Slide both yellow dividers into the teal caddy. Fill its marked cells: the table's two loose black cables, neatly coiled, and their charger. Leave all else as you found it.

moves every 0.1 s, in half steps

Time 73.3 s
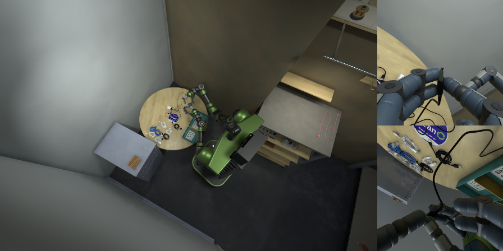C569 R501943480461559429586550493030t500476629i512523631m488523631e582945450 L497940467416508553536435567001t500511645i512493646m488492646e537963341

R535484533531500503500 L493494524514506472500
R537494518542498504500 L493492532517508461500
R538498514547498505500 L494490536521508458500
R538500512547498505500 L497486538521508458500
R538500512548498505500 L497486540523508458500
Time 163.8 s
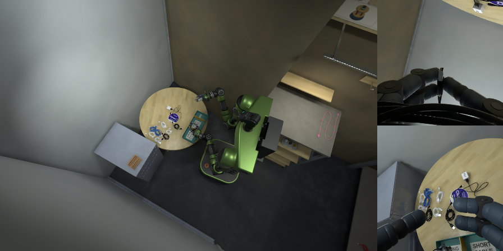C569 R524893468419557511546553571030t500476629i512523631m488523631e609925417 L515953428451493587415526454001t500511644i512492646m488492646e570925307

hold
hold
hold
hold
hold
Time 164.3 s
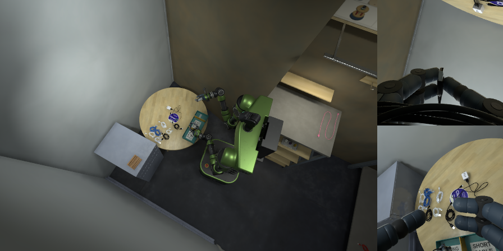C569 R524893468419557511546553571030t500476629i512523631m488523631e609925417 L515953428451493587415526454001t500511644i512492646m488492646e570925307

hold
hold
hold
hold
hold
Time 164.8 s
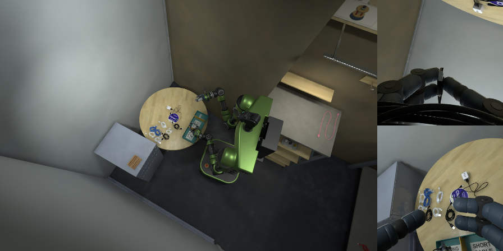C569 R524893468419557511546553571030t500476629i512523631m488523631e609925417 L515953428451493587415526454001t500511644i512492646m488492646e570925307

hold
hold
hold
hold
hold
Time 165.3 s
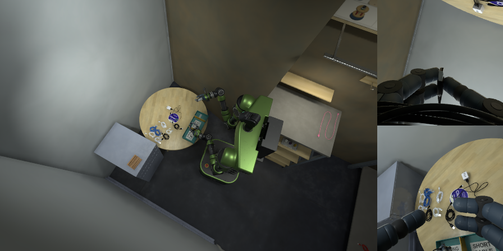C569 R524893468419557511546553571030t500476629i512523631m488523631e609925417 L515953428451493587415526454001t500511644i512492646m488492646e570925307

L500508498486500493500
L500518498472500486500
L501524496462502480500
L501526494458504479500
L500528490459508481500
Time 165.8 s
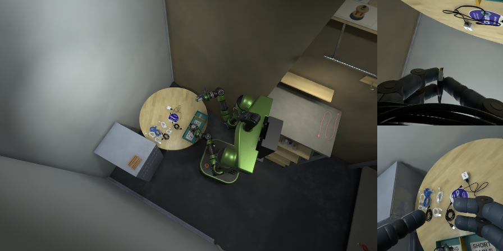C569 R524893468419557511546553571030t500476629i512523631m488523631e609925417 L514957427452513587417525450001t500511644i512492646m488492646e571925305

L499532488457510483500
L500536484457512483500
L500540482457512483500
L499540480457512483500
L498536482457512483500
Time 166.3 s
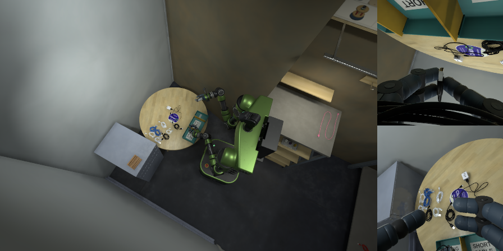C569 R524893468419557511546553571030t500476629i512523631m488523631e609925417 L514965425461542582416520449001t500511644i512492646m488492646e571925305

L498534482457512483500
L498532484457514485500
L498532482458516487500
L497532480458518487500
L497532480458518487500
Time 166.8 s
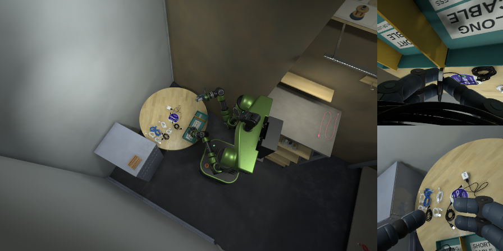C569 R524893468419557511546553571030t500476629i512523631m488523631e609925417 L514974420476571566413514453001t500511644i512492646m488492646e570925310

L497534480458520489500
L497532480458520489500
L498532482456520490500
L498528482456518490500
L498526482455516492500
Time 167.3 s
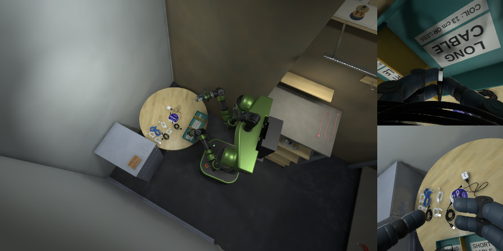C569 R524893468419557511547553571030t500476629i512523631m488523631e609925417 L514981416490589544408508463001t500511644i512492646m488492646e567925318

L498522482455514494500
L498522484455514494500
L501520485455514492500
L499518486459514493500
L500512490470510495500
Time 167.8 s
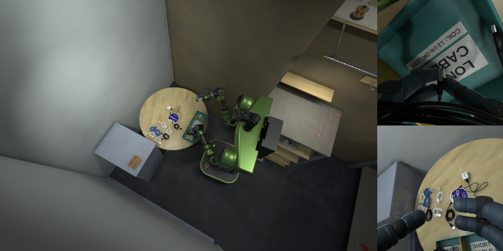C569 R524893468419557511547553571030t500476629i512523631m488523631e609925417 L513986412498599514404502471001t500511644i512492646m488492646e562923329

hold
hold
hold
hold
hold
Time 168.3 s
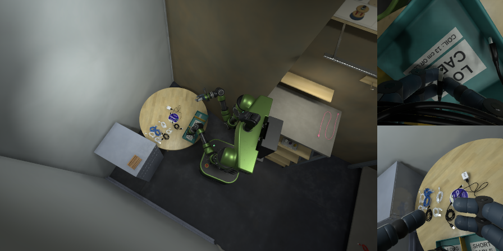C569 R524893468419557511546553571030t500476629i512523631m488523631e609925417 L513987411499600507404501473001t500511644i512492646m488492646e561922332

hold
hold
hold
hold
hold
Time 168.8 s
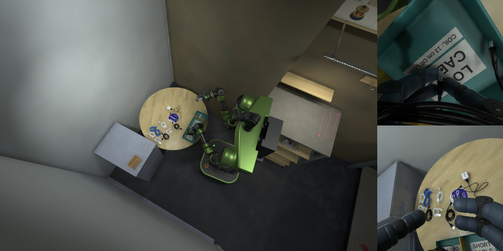C569 R524893468419557511546553571030t500476629i512523631m488523631e609925417 L513987411499600507404501473001t500511644i512492646m488492646e561922332

hold
hold
hold
hold
hold
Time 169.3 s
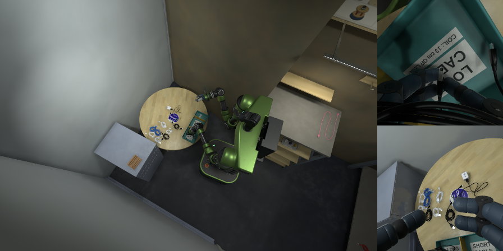C569 R524893468419557511546553571030t500476629i512523631m488523631e609925417 L513987411499600507404501473001t500511644i512492646m488492646e561922332

hold
hold
hold
hold
hold
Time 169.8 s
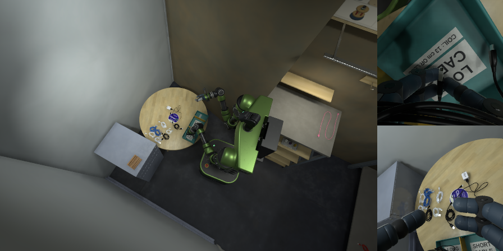C569 R524893468419557511546553571030t500476629i512523631m488523631e609925417 L513987411499600507404501473001t500511644i512492646m488492646e561922332

hold
hold
hold
Lt500487495i500510496m500510496
Lt500479495i500508499m500508499
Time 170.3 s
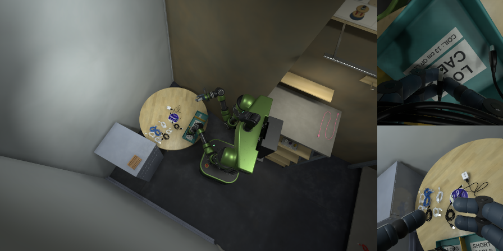C569 R524893468419557511546553571030t500476629i512523631m488523631e609925417 L513987411499600507404501473001t500511644i512492646m488492646e561922332

Lt500466493i500506503m500504504
Lt500455488i500503506m500501507
Lt500457484i500503505m500503505
Lt500464483m500508501
Lt500467479i500515499m500513499
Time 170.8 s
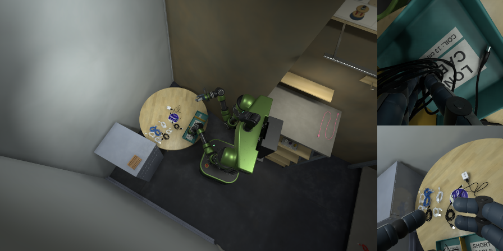C569 R524893468419557511546553571030t500476629i512523631m488523631e609925417 L513987411499600507404501473000t500488648i512471657m488470657e561922332

Lt500469479i500520498m500517499
Lt500469478i500524497m500521498
Lt500469477i500527497m500526498
Lt500467474i500530497m500529497
Lt500467473i500536495m500533496
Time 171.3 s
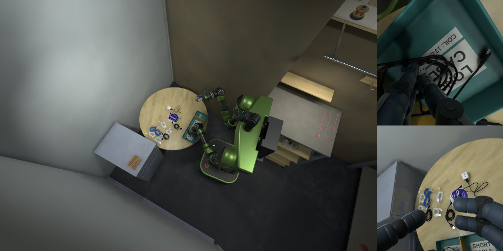C569 R524893468419557511546553571030t500476629i512523631m488523631e609925417 L513987411499600507404501473000t500481645i512465658m488463658e561922332

Lt500466470i500541494m500536496
Lt500482485i500526496m500523497
Lt500488491i500518498m500515499
Lt500490492i500516498m500513499
Lm500513499
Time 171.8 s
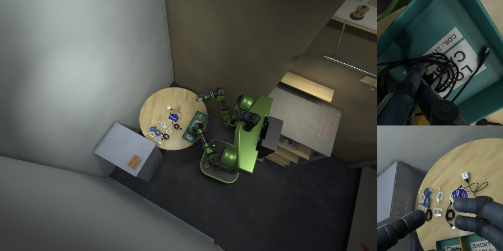C569 R524893468419557511546553571030t500476629i512523631m488523631e609925417 L513987411499600507404501473000t500474640i512472658m488470658e561922332

hold
Lm500513499
Lt500485489m500513499
hold
Lt500486489
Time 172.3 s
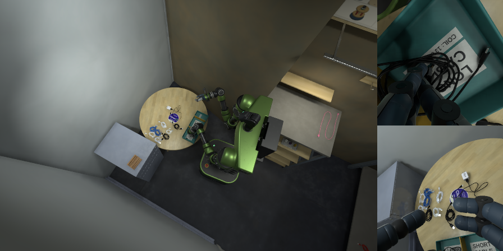C569 R524893468419557511546553571030t500476629i512523631m488523631e609925417 L513987411499600507404501473000t500475641i512475658m488471658e561922332

Lt500488491i500513498
hold
Lt500486489i500514498
Li500514498
hold
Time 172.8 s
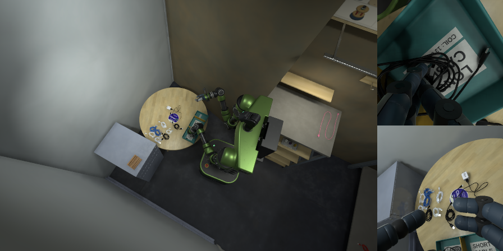C569 R524893468419557511546553571030t500476629i512523631m488523631e609925417 L513987411499600507404501473000t500475641i512475657m488471658e561922332

hold
hold
hold
hold
hold
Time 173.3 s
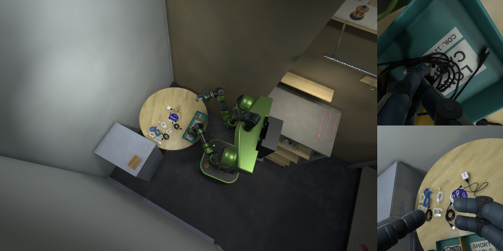C569 R524893468419557511546553571030t500476629i512523631m488523631e609925417 L513987411499600507404501473000t500475641i512475657m488471658e561922332

L494500491
L489502486
L483502479
L481500480
L476500479i500515498
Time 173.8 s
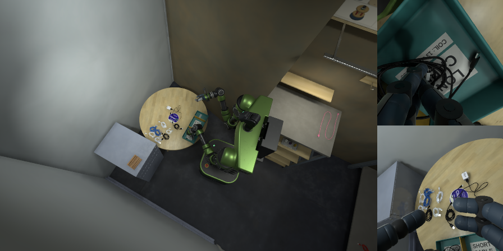C569 R524893468419557511546553571030t500476629i512523631m488523631e609925417 L511988409499600507404501473000t500475641i512475657m488471658e561923330

L476498479
L476500477i500514498
L478498478
L484500483
hold
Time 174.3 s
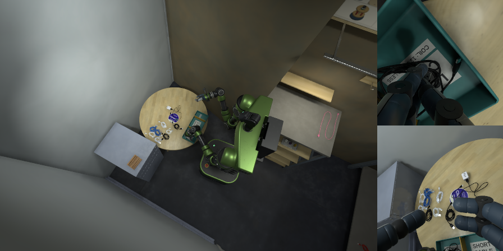C569 R524893468419557511546553571030t500476629i512523631m488523631e609925417 L506988405500600507404502473000t500475641i512475657m488471658e561923328

hold
hold
hold
hold
hold
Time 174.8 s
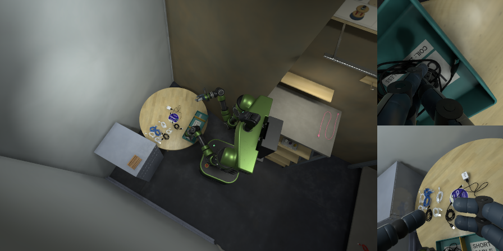C569 R524893468419557511546553571030t500476629i512523631m488523631e609925417 L506988404500600507404501473000t500475641i512475657m488471658e561923328

L500480500
L500460500
L500442500
L501438498
L501436498
